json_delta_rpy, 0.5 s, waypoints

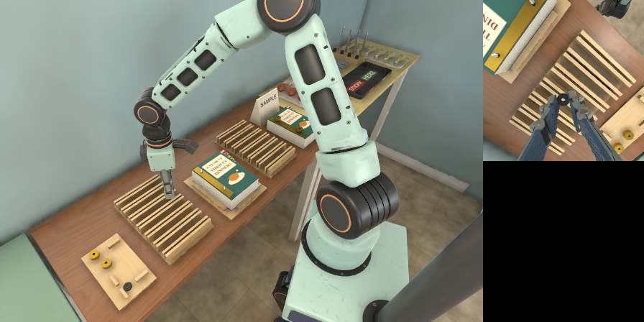R 495 -51 113, 1 1 -100, -56 83 1, 19. Base. Camera 122 378 744, 24 -68 -69, -93 -36 2

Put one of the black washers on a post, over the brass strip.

{"arm": {"position": {"x": -16.2, "y": -105.4, "z": 2.9}, "rotation": {"roll": -0.7, "pitch": 0.2, "yaw": 13.8}, "grip": 0.00}, "base": {"forward": 0.0, "left": -0.1, "turn_left": 0.0}}
